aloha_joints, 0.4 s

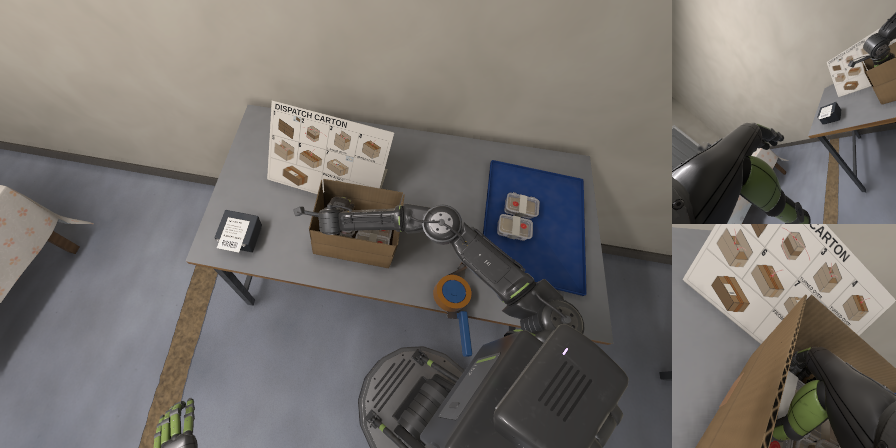R joints 92 10 -115 49 72 -81 107, 659 -195 885, 0 0 -100, 45 -89 0, 73, tips 15 2 124, 21 89 126, 4 89 125, -12 91 122, -28 85 110. L joints 17 71 22 100 95 -72 -17, 467 443 1122, 37 -18 -91, -83 38 -42, 96, tips 15 13 123, 21 -105 124, 4 -106 125, -13 -107 122, -28 -104 102. Torso joints 400. Base. Camera 292 207 1977, 29 -32 -90, -74 -67 0
[0.291, 1.239, 0.389, 1.740, 1.655, -1.259, -0.304, 1.00, 0.015, 0.013, 0.123, 0.021, -0.105, 0.124, 0.004, -0.106, 0.125, -0.013, -0.107, 0.122, -0.028, -0.104, 0.102, 1.608, 0.181, -2.008, 0.853, 1.249, -1.420, 1.865, 0.76, 0.015, 0.002, 0.124, 0.021, 0.089, 0.126, 0.004, 0.089, 0.125, -0.012, 0.091, 0.122, -0.028, 0.085, 0.110, 0.400, 0.000, 0.000, 0.000]

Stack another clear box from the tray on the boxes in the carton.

[0.291, 1.240, 0.388, 1.739, 1.655, -1.258, -0.304, 1.00, 0.015, 0.012, 0.123, 0.021, -0.105, 0.124, 0.004, -0.106, 0.125, -0.013, -0.107, 0.122, -0.028, -0.104, 0.102, 1.608, 0.181, -2.008, 0.853, 1.249, -1.420, 1.865, 0.89, 0.015, -0.004, 0.124, 0.021, 0.097, 0.126, 0.004, 0.097, 0.125, -0.012, 0.098, 0.122, -0.028, 0.097, 0.106, 0.400, 0.000, 0.000, 0.000]
